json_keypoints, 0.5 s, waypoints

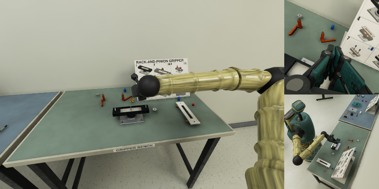R 688 -122 153, 81 8 -58, 10 -100 0, 1. Head -14 32. Camera 137 -22 489, 82 -21 -53, -24 -97 0
{"arm": {"points": [590.9, -131.4, 223.4, 686.9, -111.4, 153.4, 689.0, -132.7, 153.4]}, "head": [-0.247, 0.556]}

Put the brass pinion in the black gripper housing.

{"arm": {"points": [733.4, -165.2, 142.3, 796.6, -80.7, 73.2, 837.5, -146.6, 73.5]}}
